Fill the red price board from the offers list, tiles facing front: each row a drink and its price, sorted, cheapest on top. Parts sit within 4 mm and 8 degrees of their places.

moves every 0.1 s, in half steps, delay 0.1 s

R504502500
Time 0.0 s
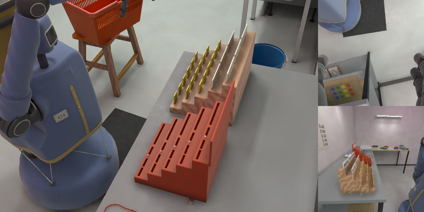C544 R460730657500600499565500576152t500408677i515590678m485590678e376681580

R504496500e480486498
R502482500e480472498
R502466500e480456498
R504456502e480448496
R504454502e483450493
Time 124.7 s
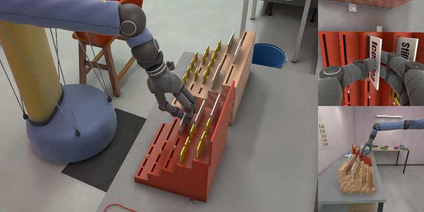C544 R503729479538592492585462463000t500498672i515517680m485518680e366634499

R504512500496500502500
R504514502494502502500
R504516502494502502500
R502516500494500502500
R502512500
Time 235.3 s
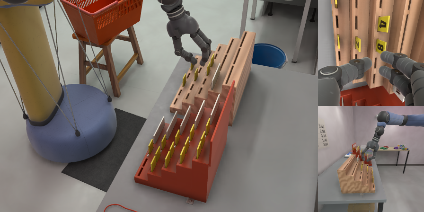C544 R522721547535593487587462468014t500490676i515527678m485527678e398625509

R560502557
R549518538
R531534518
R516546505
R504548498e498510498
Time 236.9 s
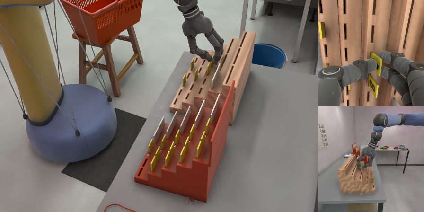C544 R532732557535593487587462468000t500499671i515521679m485521680e412627515

R502506496t500502500i500492499m500491499
Ri500492499m500492498
Rt500504500i500491498
Ri500490497m500493498
Rt500506499i500488496
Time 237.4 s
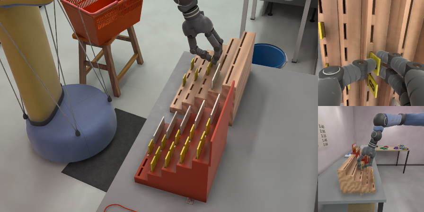C544 R532731557536592487587462468000t500498672i515518680m485518680e412627515

Rt500506498
hold
R502508498
R502502498
R502494498
R500478498
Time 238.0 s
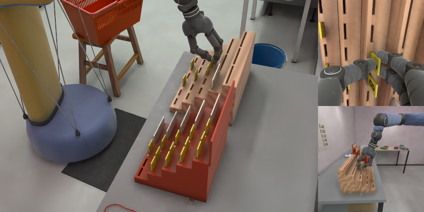C544 R532731557535593487587462468000t500499673i515518680m485519680e412627515

R498460498
R490450495
R481450488e467472487
R462466473e450480478
R450486454e432496469
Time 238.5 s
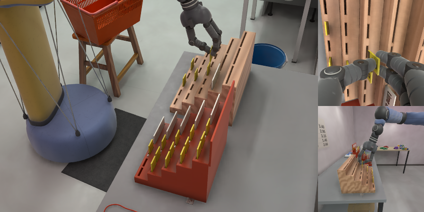C544 R529719556536592487587462468000t500498673i515518680m485519680e405622513

R441506433e415508461
R440516417e407516460
R443520411e405522462
R445520409e404520466
R447520409
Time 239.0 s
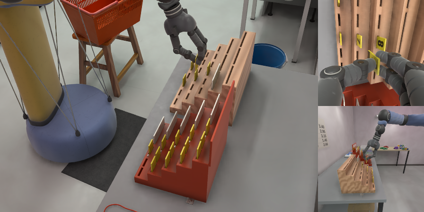C544 R513720537536593487587462468000t500498673i515518680m485519680e384627504

R447520409
R445522407
R445522407
R447522409e413518485
R447522409
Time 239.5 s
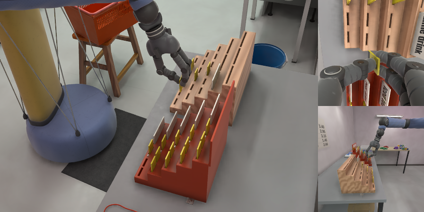C544 R499724514535593487587462468000t500498673i515518680m485519680e364633498

R447520409
R445522409
R447522409498502500500
R447522409
R447520409
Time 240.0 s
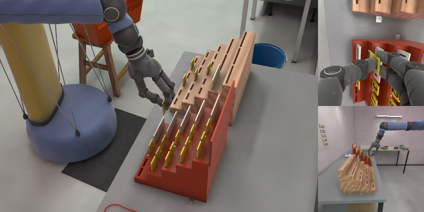C544 R484729490536593487587462468000t500498673i515518680m485519680e347639497

R445520409
R447520409
R451522412
R460526419
R473530434
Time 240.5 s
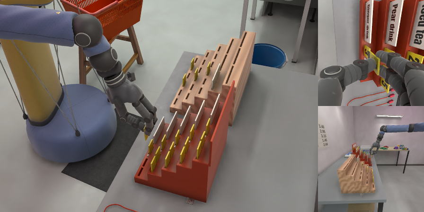C544 R470733467536592487587462468000t500498673i515518680m485519680e335643497

R492536453
R506540470
R515542483
R515538491500500500500
R512530497
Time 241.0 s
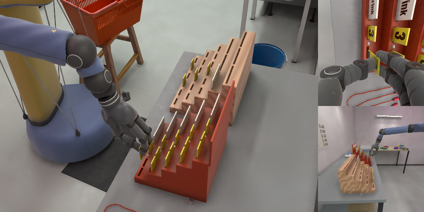C544 R470742458535593487587462468000t500498673i515518680m485519680e338643497

R508518497
hold
hold
hold
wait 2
R502506500500502500500
